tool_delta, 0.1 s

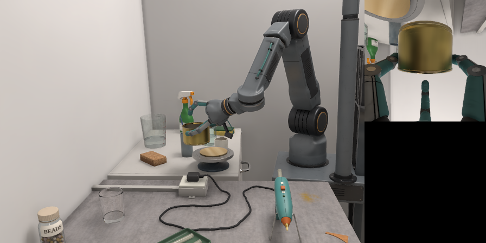R 26 315 1271, -72 42 55, -69 -46 -56, 90, tips 0 -63 146, 51 33 147, -31 18 145. Camera 1269, -2 24 97, 100 6 0

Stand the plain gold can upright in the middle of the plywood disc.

R487439489507496504484t500511500i489486500m500500500
